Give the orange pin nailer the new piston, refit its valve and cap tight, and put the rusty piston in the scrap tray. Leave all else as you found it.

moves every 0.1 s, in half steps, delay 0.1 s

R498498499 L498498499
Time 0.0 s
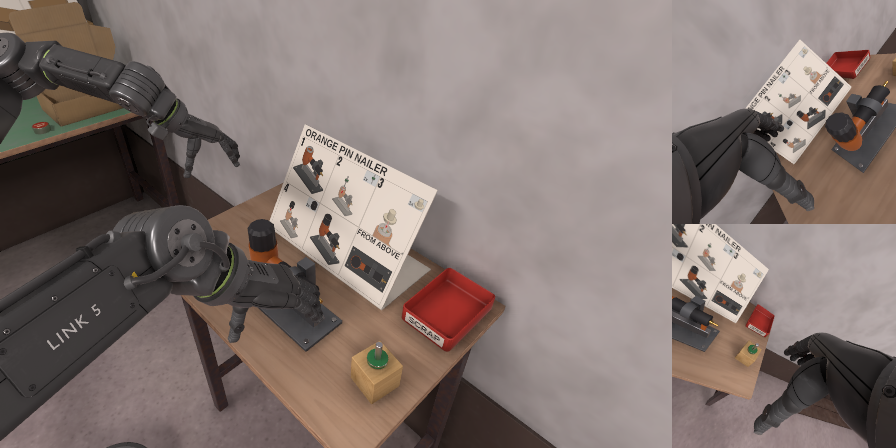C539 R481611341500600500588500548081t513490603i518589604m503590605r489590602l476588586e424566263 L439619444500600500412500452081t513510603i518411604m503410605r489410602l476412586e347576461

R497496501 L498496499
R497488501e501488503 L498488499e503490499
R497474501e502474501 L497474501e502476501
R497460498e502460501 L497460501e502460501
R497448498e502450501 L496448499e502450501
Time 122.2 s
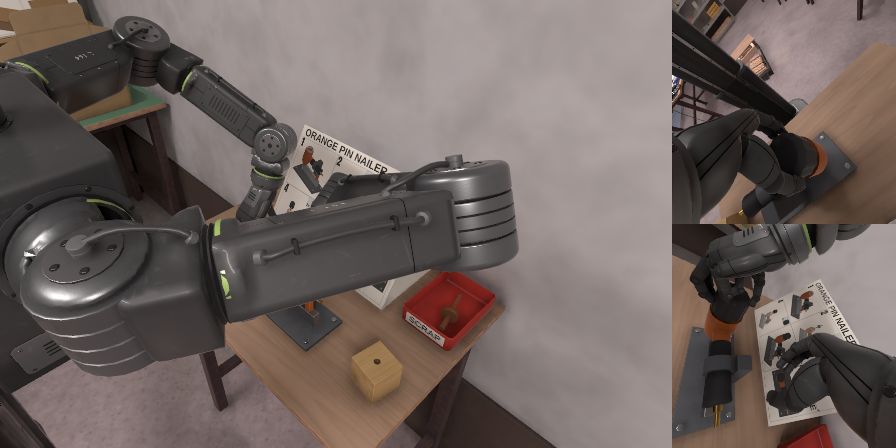C539 R497644414500600501491499600031t512518604i520561605m505561605r492534555l482533550e529562333 L462650432521597515578474558054t511493604i520427605m505427605r492465547l481465543e412565455

L497496505503638500500e530472482
L498498504503594500500
L497498503502548499500
hold
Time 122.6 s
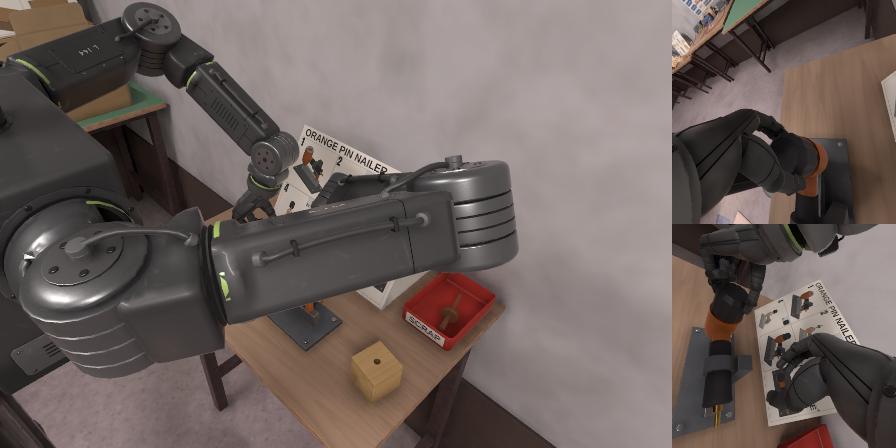C539 R497644414500600501491499600031t512518604i520561605m505561605r492534555l482533550e529562333 L462650432525597496595474484054t512494605i520427605m505428605r492464547l481465542e418560452

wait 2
L497498500500498500500t501487499i500506500m500508499
Lt500496500i500502500m500502500
Lt500501500i500499500m500499500
Lt500501500i500498500m500499500
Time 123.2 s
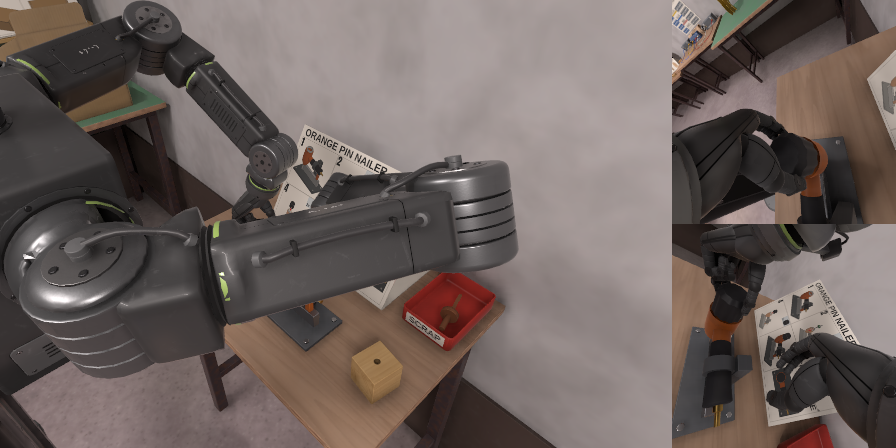C539 R497644414500600501491499600031t512518604i520561605m505561605r492534555l482533550e529562333 L462650432525597494594475477055t512494605i520427605m505428606r492464547l481465542e418559452

Lt500501500i500498500m500498500
L499498498t500502500i500497500m500497500
Lt501506500i500494500m500493500r500500501l500500501
Lt501506500r500501503l500501503
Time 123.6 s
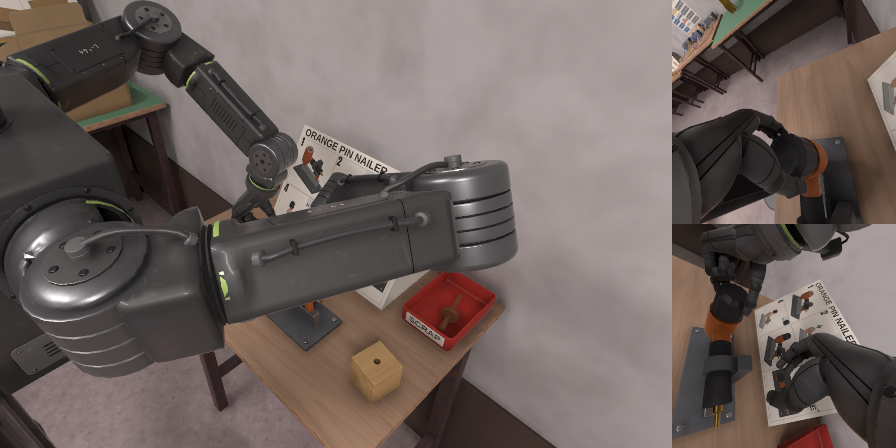C539 R497644414500600501491499600031t512518604i520561605m505561605r492534555l482533550e529562333 L462650432525597494594474478064t512499605i520422606m505423606r492464547l481465543e418559452

Lt501504500r500502506l501502505
Lt500501500r500501504l500501503
L499498498500488500500l501502503
L497498497500448500500r500500502l501501502
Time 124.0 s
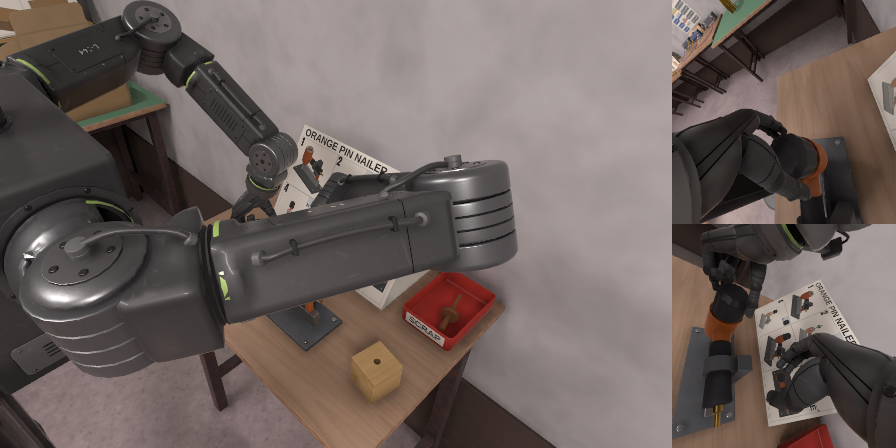C539 R497644414500600501491499600031t512518604i520561605m505561605r492534555l482533550e529562333 L462650432525597494594474479071t513503605i520419605m505419606r492465552l482467547e418559452

L499498496502402499500m501500500l501501502e488514508
L498500494502370499500
L499500496500358500500r500500502l500500501e475512514
L499500496500356500500
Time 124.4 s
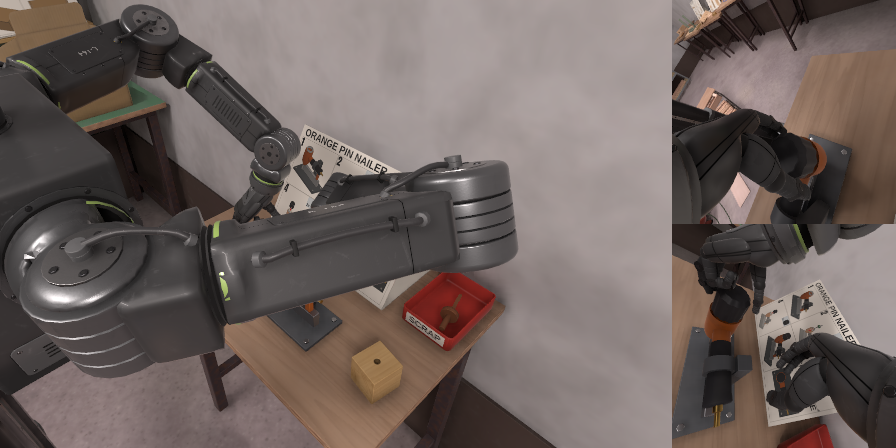C539 R497644414500600501491499600031t512518604i520561605m505561605r492534555l482533550e529562333 L462650432523597512587474541071t512502605i520419605m506419606r492466554l482468549e415562454

L500498494500354500500
L502498496499354498500e452504520
L503498497499354498500
L503498497499354498500e443502520
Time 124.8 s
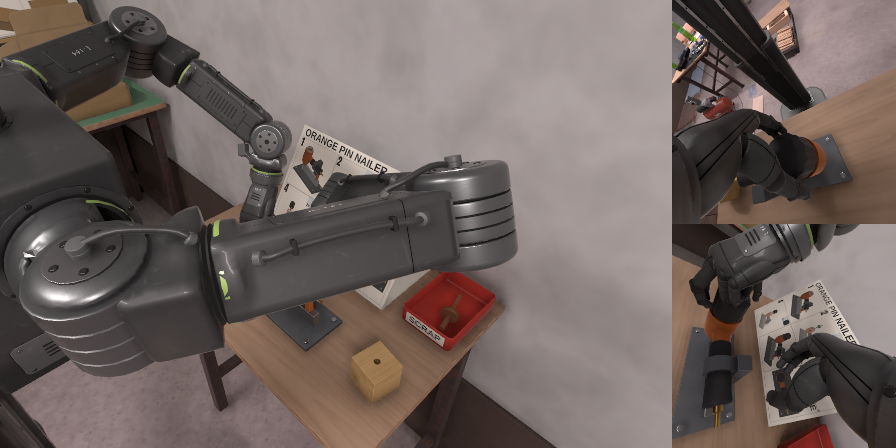C539 R497644414500600501491499600031t512518604i520561605m505561605r492534555l482533550e529562333 L462650432506596526525473593071t512502605i520419605m506419606r492466555l482468550e408562457

L503498497499354498500e438508519
L502498499499354498500e436508518
L503498500499356498500e439514515
L501498502500356497500e451510510
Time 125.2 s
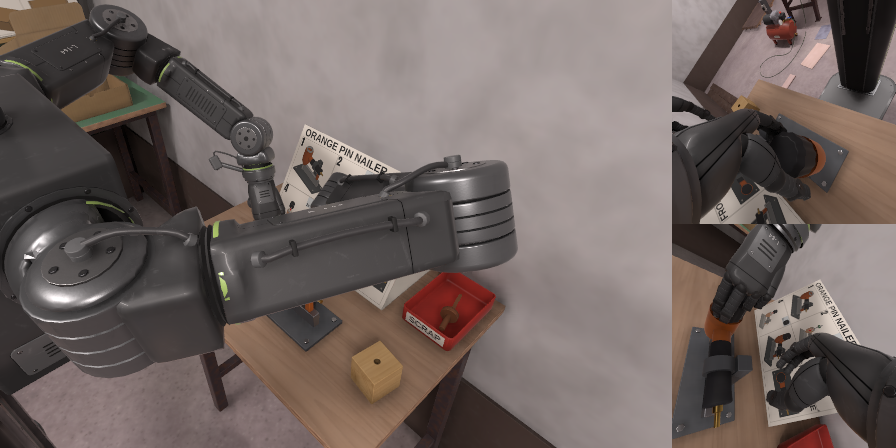C539 R497644414500600501491499600031t512518604i520561605m505561605r492534555l482533550e529562333 L462650432484596522445473579071t512502605i520419605m506419606r492466555l482468550e397563460

L501498502500356497500
L501498502500354497500
L502498499500354497500
L502498499500354497500
